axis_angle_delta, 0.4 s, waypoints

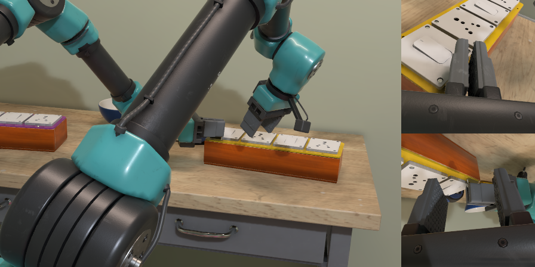R 723 -93 135, 10 48 -87, -96 28 4, 52. L 762 27 97, 68 -73 -7, -73 -68 2, 5. Camera -400 -595 506, 82 48 -31, 51 -86 3

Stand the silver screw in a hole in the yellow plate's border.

right position: 0.0 0.0 0.0
left position: 0.1 -0.1 0.2; rotation: 0.62 0.78 0.08 0.5; gripper: 0.0
